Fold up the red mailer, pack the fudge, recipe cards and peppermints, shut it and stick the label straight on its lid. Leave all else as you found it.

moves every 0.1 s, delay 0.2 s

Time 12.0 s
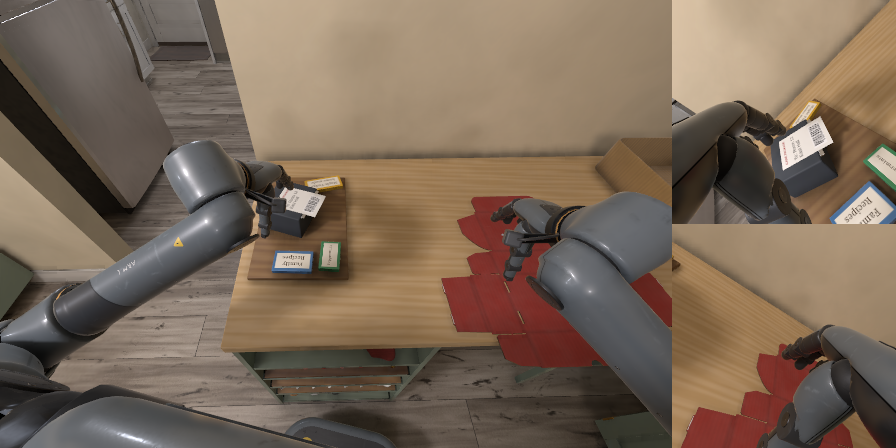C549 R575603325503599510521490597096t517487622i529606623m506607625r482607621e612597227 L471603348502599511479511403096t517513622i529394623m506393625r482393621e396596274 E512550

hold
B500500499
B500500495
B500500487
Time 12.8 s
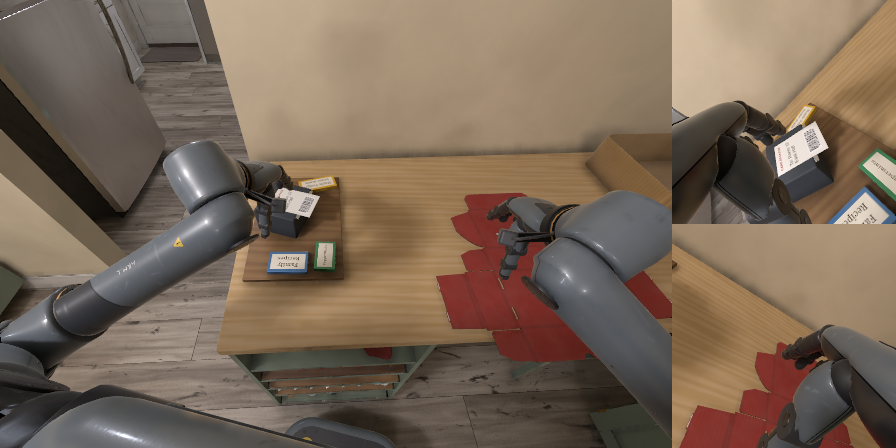C549 R574603325502599510521490597096t517487622i529606623m506607625r482607621e612597227 L471603348502599511479511403096t517513622i529394623m506393625r482393621e396596274 E512550

B500500455
R501500499 B500500450
B500500444
B500500439
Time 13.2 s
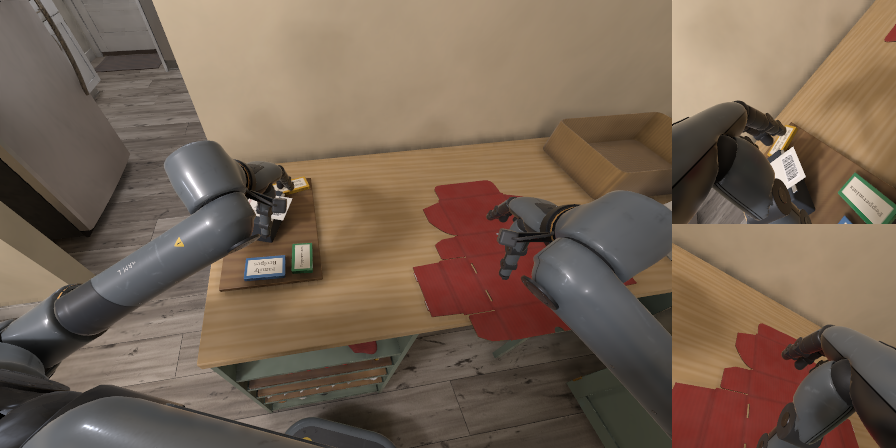C549 R575603325502599510521490597096t517487622i529606623m506607625r482607621e612597227 L472603348502599511479511403096t517513622i529394623m506393625r482393621e396596274 E512550

L501499500 B500500435
B500500431
B500500427
B500500424
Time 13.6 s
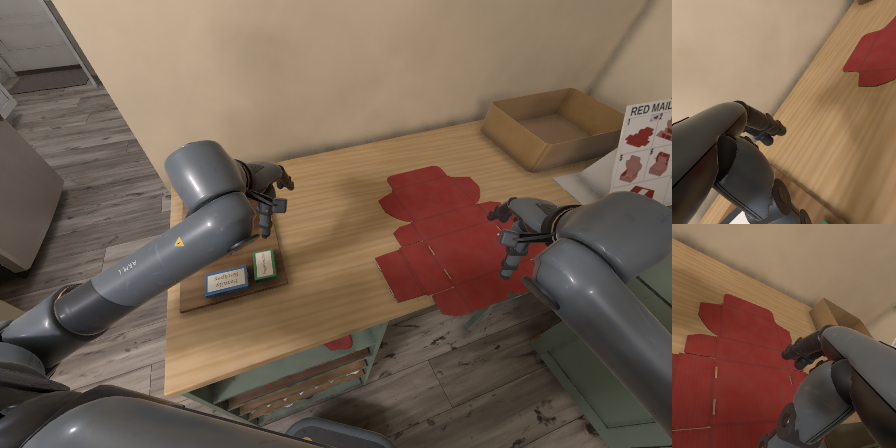C549 R575603325502599510521490597096t517487622i529606623m506607625r482607621e612597224 L472603348502599511479511403096t517513622i529394623m506393625r482393621e398596277 E512550

R501500500 B500500421
B500500419
R500500499 B500500418
B500500417
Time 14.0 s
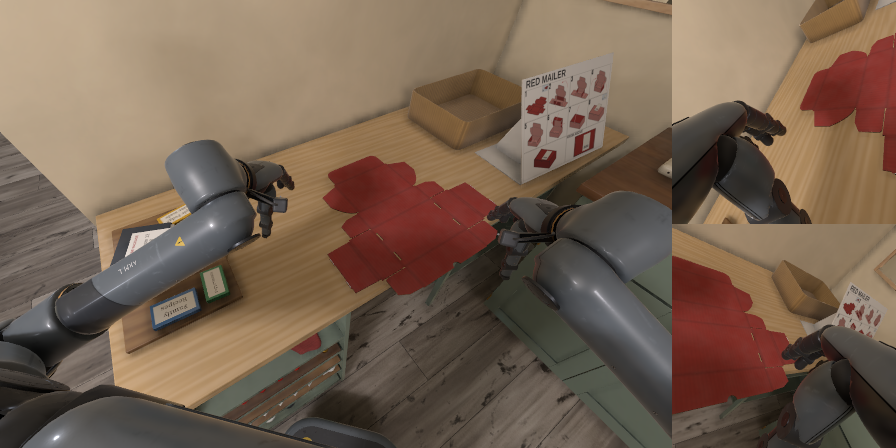C549 R575603325502599510521490597096t517487622i529606623m506607625r482607621e612597227 L472603348502599511479511403096t517513622i529394623m506393625r482393621e396596275 E512550

B500500416
B500500416
B500500417
B500500419
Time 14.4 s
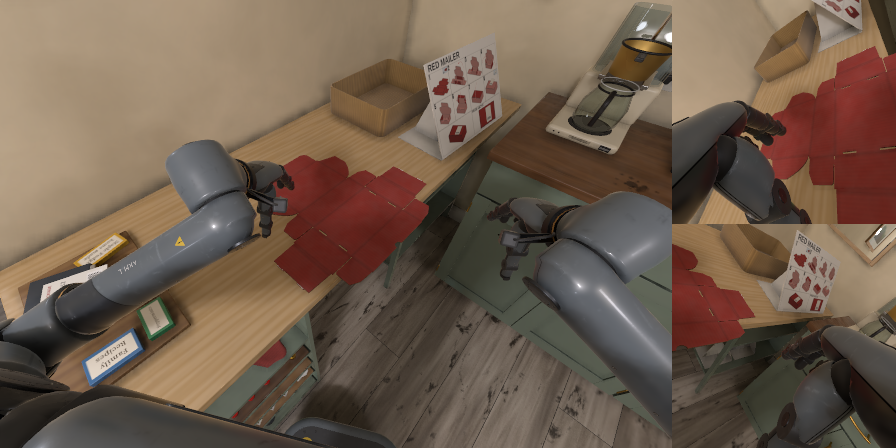C549 R575603325502599510521490597096t517487622i529606623m506607625r482607621e612597223 L472603348502599511479511403096t517513622i529394623m506393625r482393621e398596278 E512550

B500500421
B500500423
B500500426
B500500430
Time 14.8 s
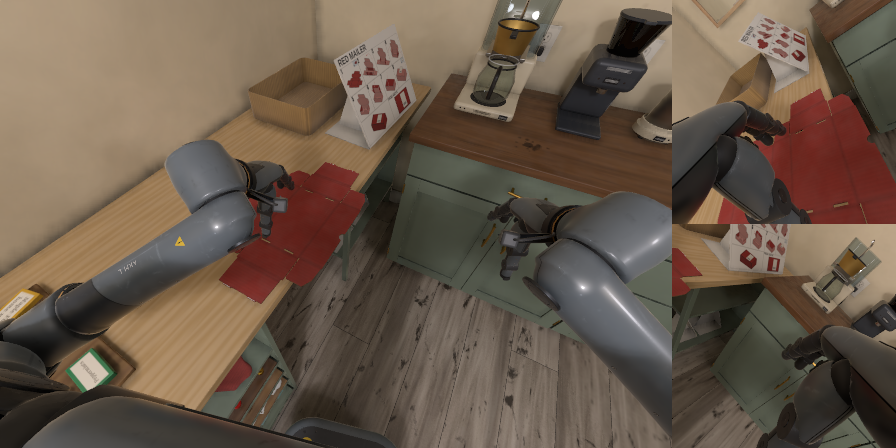C549 R575603325502599510521490597096t517487622i529606623m506607625r482607621e612597227 L472603348502599511479511403096t517513622i529394623m506393625r482393621e396596275 E512550

B500500434
B500500438
B500500443
B500500449
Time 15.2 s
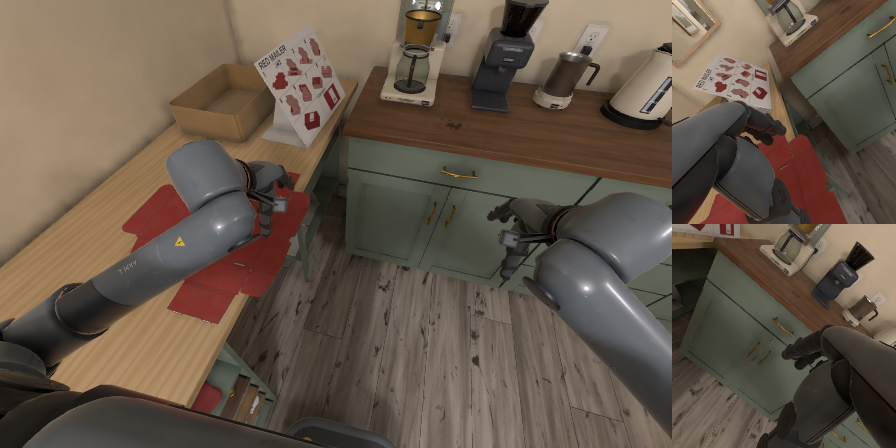C549 R575603325502599510521490597096t517487622i529606623m506607625r482607621e612597227 L472603348502599511479511403096t517513622i529394623m506393625r482393621e396596275 E512550

R499500501 B500500455
B500500461
L499500500 B500500466
B500500472
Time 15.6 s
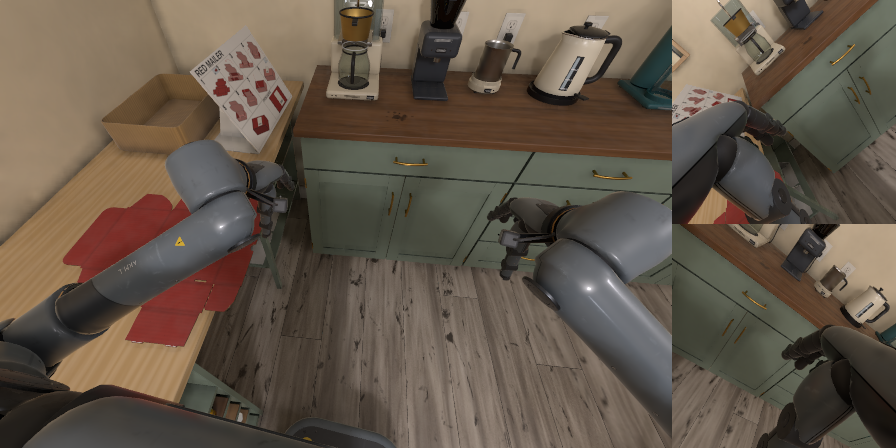C549 R575603325502599510521490597096t517487622i529606623m506607625r482607621e612597225 L472603348502599511479511403096t517513622i529394623m506393625r482393621e397596276 E512550

L499500499 B500500479
B500500486
R499500500 L499500500 B500500493
B502500498
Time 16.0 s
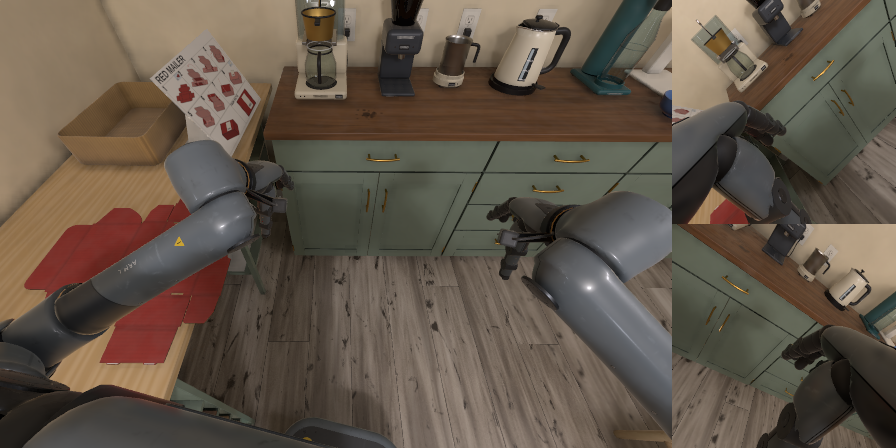C549 R574603325502599510521490597096t517487622i529606623m506607625r482607621e612597227 L471603348502599511479511403096t517513622i529394623m506393625r482393621e396596274 E512550

B507500501
R500500501 B514500501
L500501502499500500500 B523500501
B530500501
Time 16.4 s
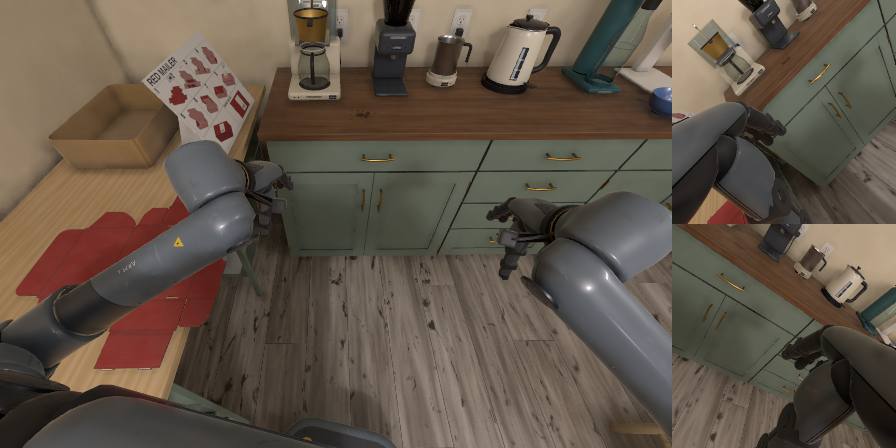C549 R574602325502599510521489597096t517487622i529606623m506607625r482607621e612597228 L471602348502599511479511403096t517513622i529394623m506393625r482393621e396597275 E512550

B537500500
B544500500
B549500500
B554500500
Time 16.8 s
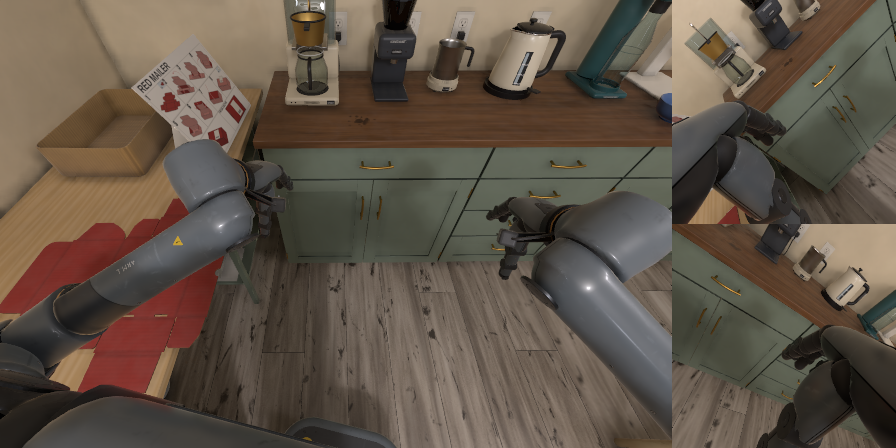C549 R574603325502599510521490597096t517487622i529606623m506607625r482607621e613597230 L471603348502599510479510403096t517513622i529394623m506393625r482393621e396596277 E512550

B559500500
B563500501
B566500501
B568500500
